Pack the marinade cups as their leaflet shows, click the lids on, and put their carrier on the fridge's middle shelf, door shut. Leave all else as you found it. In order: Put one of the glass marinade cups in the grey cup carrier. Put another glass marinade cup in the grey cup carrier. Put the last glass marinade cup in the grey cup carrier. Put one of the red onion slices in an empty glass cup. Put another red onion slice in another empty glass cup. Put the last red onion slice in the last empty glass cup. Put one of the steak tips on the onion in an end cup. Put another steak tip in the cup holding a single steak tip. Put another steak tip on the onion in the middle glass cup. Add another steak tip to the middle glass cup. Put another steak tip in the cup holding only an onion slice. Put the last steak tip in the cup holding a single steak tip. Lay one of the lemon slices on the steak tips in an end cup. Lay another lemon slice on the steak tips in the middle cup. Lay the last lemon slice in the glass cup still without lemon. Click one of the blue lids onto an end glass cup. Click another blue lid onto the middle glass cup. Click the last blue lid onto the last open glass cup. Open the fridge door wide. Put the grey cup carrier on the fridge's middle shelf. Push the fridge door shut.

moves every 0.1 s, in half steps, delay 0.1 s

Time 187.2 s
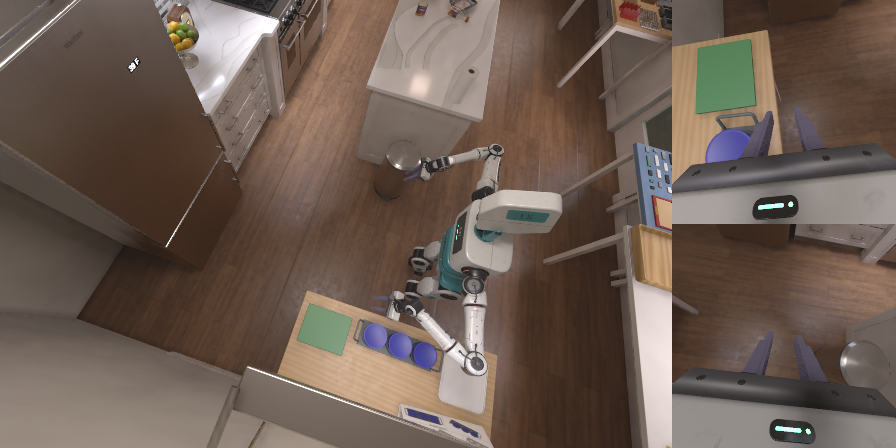C567 R638875484451585516531500595040e745813489 L577875294450585517531500595040e660804228

hold
B503500498
B508500495
B514500491
B519500487
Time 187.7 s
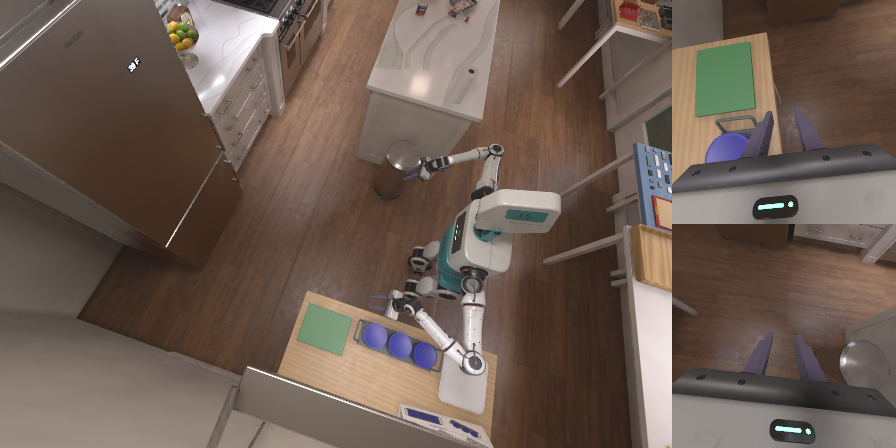C567 R637875486451585517532500595040e744813489 L574875296450585517532500595040e657804229

B524500484
B530499481
B535499477
B540499473
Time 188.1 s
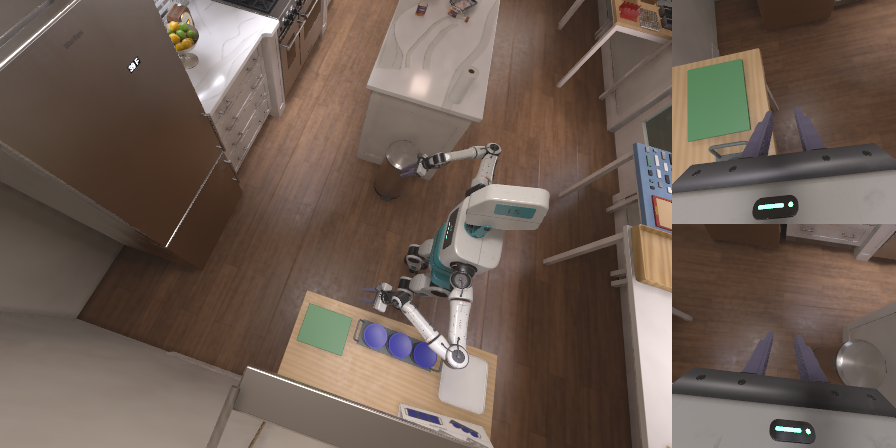C567 R633875493452585519537500593040e741814491 L560875307451585520537500593040e642804234

L499500503 B544499470
R500500500 B548499468
B552498466
B556498463
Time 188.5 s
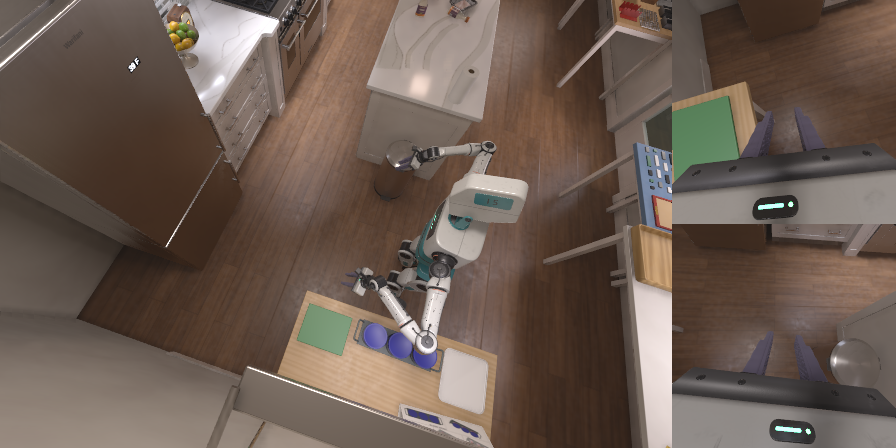C567 R627875506454585524545500589040e735814494 L537875328454585524546500589040e613805247

R501502502 B560498460
B563498458
B565497457
B568497455
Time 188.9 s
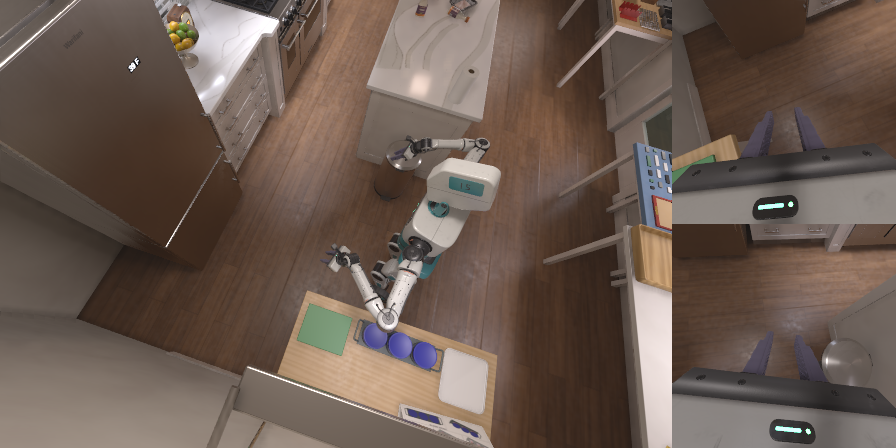C567 R622875525457585529556500583040e727814499 L510875359457585530556500583040e576805269

B570497454
B571497453
B572497452
B573497451
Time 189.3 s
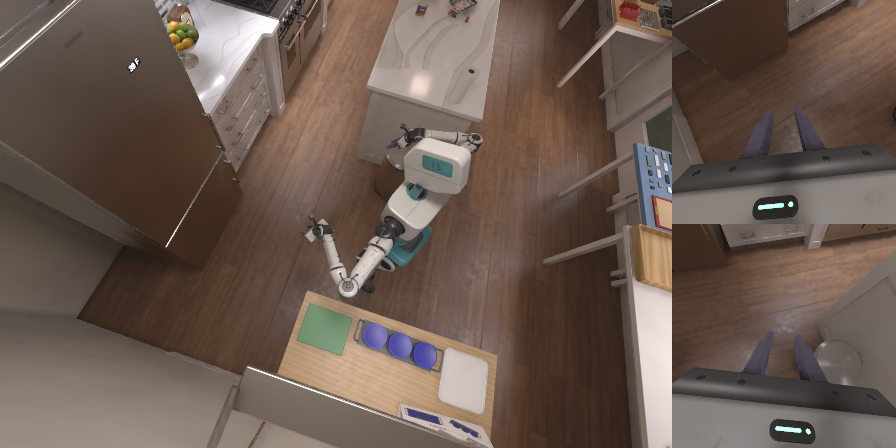C567 R618875547462585535567500574040e718814506 L483875399462585536568500574040e536805300

B573496451
B573496452
L501500501 B572497452
B571497453
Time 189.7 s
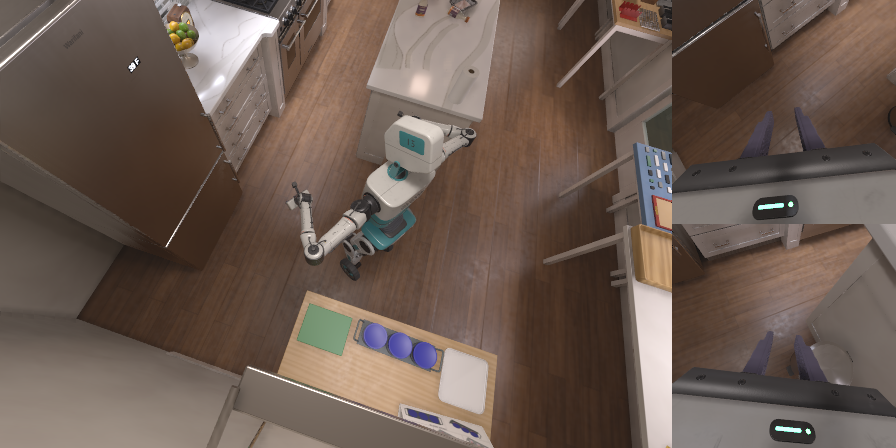C567 R617875567467585540576500565040e710814515 L464875438467585540577500564040e500805338

B569497454
B568497455
B566498456
B563498458
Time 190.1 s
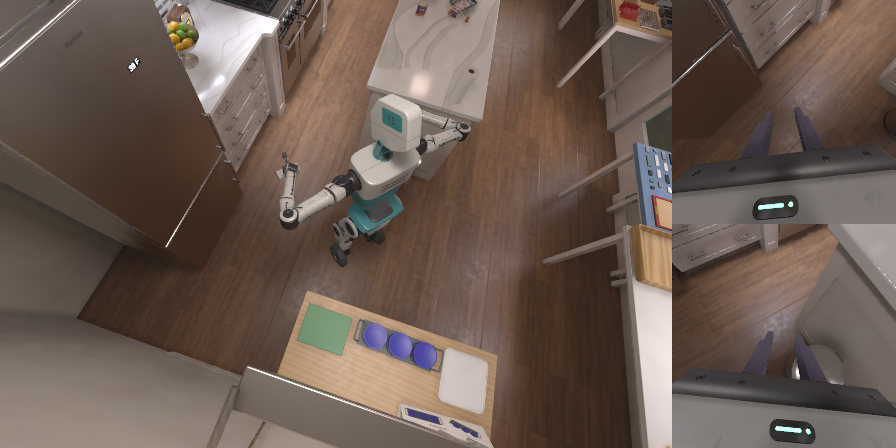C567 R620875592473585545586500552040e704814524 L448875489474585545586500551040e470805380

B559498460
B556498463
B553498465
B549498468
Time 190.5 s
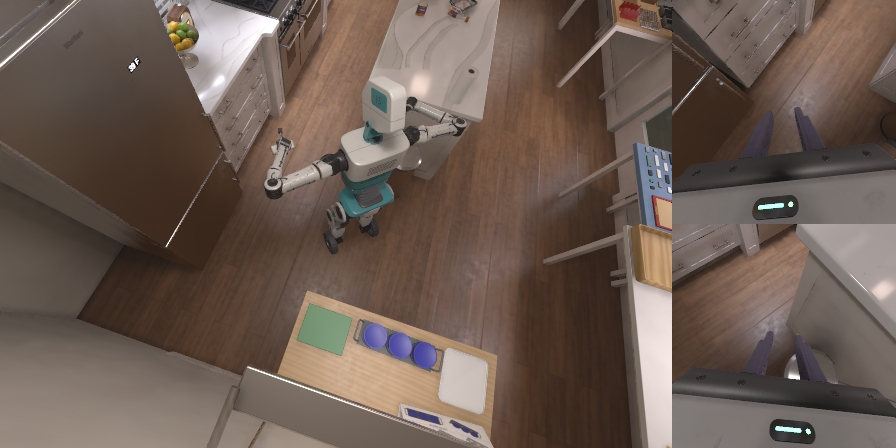C567 R624875610479585547591500541040e700814533 L442875528479585548591500540040e450805418

B544499471
L501498498 B540499474
B535499476
B530500480
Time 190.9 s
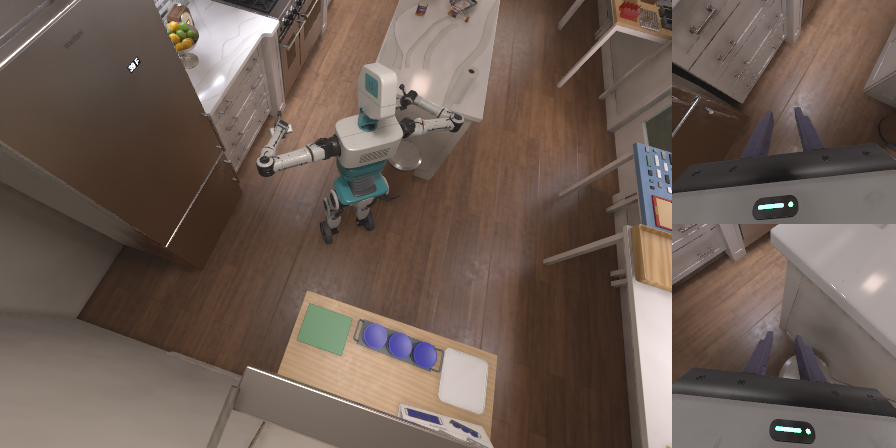C567 R629875623483585549594500533040e697814540 L440875558483585549595500532040e438805449

R500498500 B524500484
R498498499 L499500497 B519500487
B514500490
B509500494
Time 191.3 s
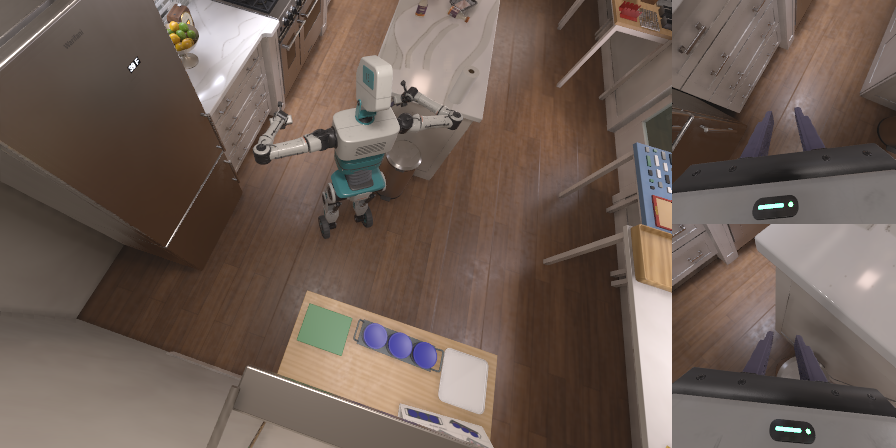C567 R632875630485586550596500528040e696814544 L440875573486585550596500528040e433805466

hold
hold
hold
B501500501
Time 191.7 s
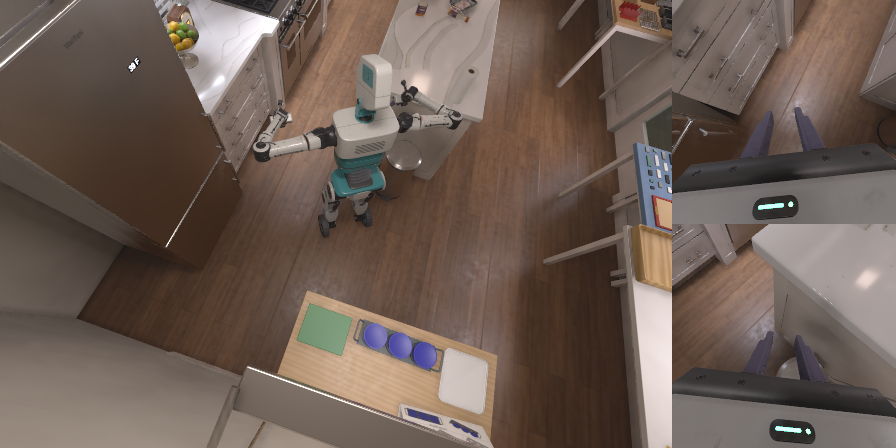C567 R632875631486585550596500528040e696813545 L440875575486585550596500527040e432805470

B502500506
B504500513
B505500519
B506500525
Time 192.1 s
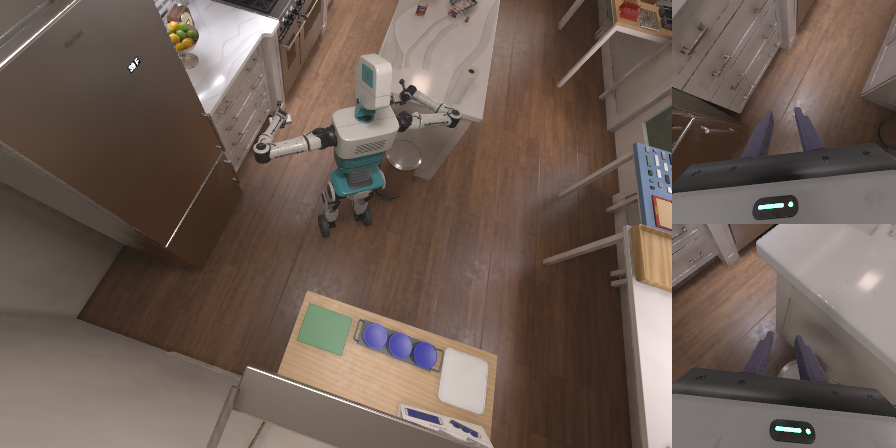C567 R629875633484585550595500530040e695813548 L438875573485585550595500530040e432804468

R497500501 B507500532
L499500497 B509500538
B510501543
B511501548
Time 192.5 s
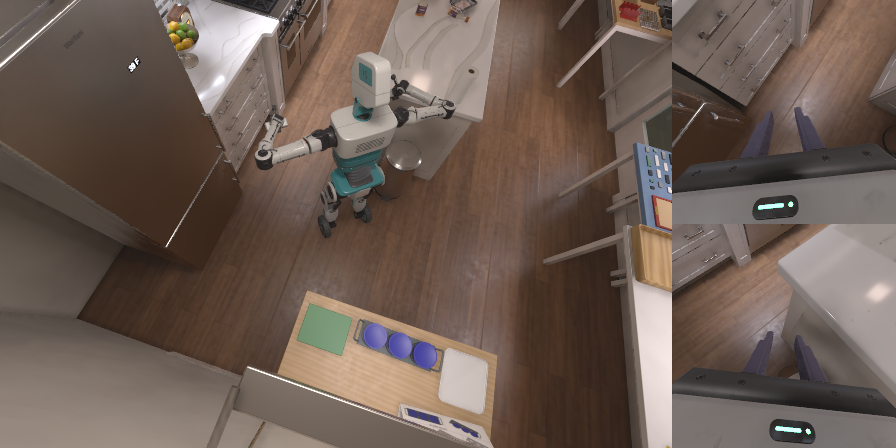C567 R613875643479585548592500540040e689813564 L430875562480585548592500539040e435804458

B512501554
B514500559
B515500563
R499500502 B515501567
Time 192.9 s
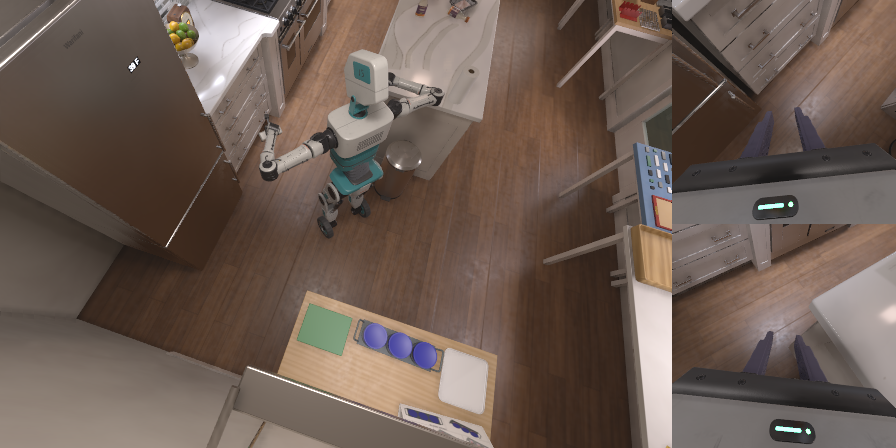C567 R587875654472586543584500555040e676813588 L420875544472585544584500554040e442804443

B516502570
B517501574
R498500499 L498500499 B518501577
B518501579
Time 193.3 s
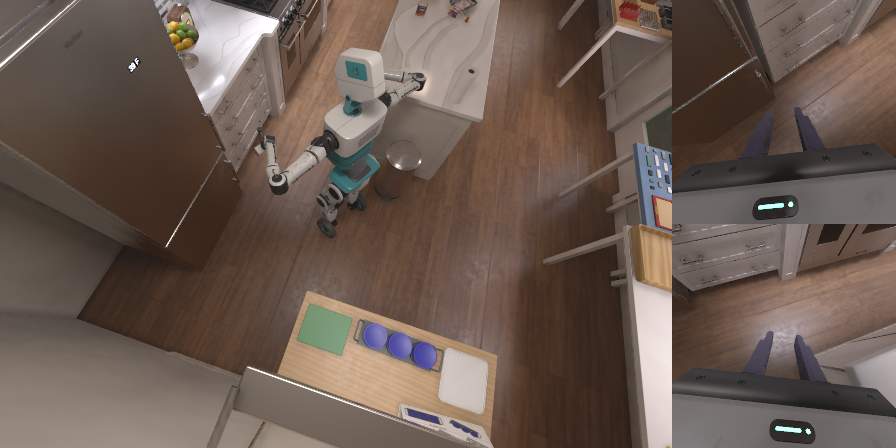C567 R550875662463586536569500572040e652813616 L412875518463585537570500571040e455804424

B518502580
B519502582
B519501584
B519501584
